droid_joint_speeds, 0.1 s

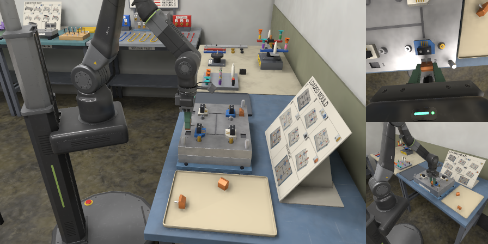R joints 30 34 102 0 44 -7, 385 -265 132, 0 0 -100, -39 -92 0, 30. Torso joints 504. Base. Camera 104 -1207 687, 23 84 -49, 96 -28 -2

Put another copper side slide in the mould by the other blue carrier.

[-0.02, 0.09, 0.05, 0.00, -0.14, 0.03, 0.83, 0.000, 0.000, 0.000, 0.00]
